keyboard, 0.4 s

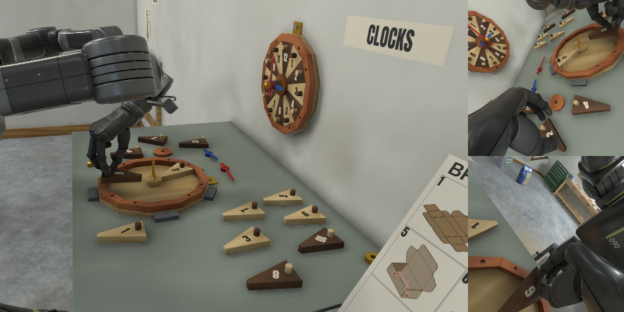R -268 378 789, -14 99 -4, -72 -13 -69, 4, tips 16 36 124, 24 55 125, 6 55 125, -10 43 56, -22 42 51. L -286 334 1115, 0 100 0, -88 0 48, 33, tips 15 -23 125, 24 -71 125, 6 -70 125, -10 -40 66, -21 -39 59. Base. Camera 455, 2 39 92, 100 -5 0

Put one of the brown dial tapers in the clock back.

R> a3 f1 w7 q5 x4
